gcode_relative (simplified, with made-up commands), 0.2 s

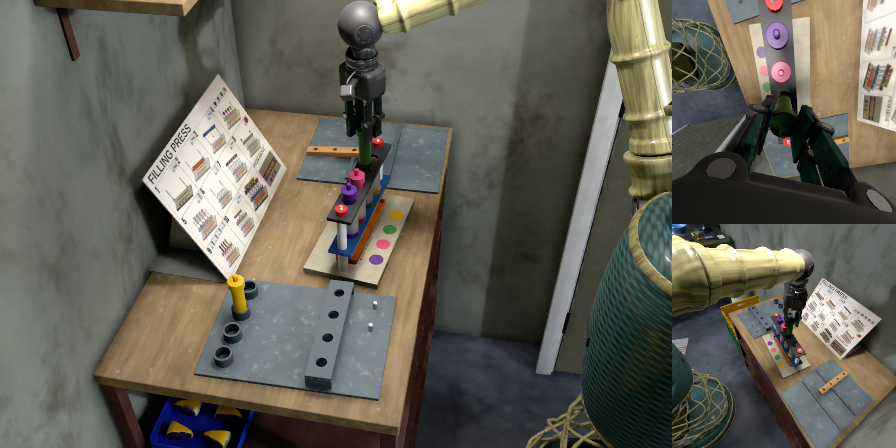R 692 -243 287, -2 -1 -100, 88 -47 -1, 31. Camera 405 997 1140, 21 -72 -66, -97 -25 -3

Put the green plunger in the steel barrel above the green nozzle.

G91 G1 X-0.1 Y-0.2 Z-2.9 A0.0 B0.0 C0.0 S24.7
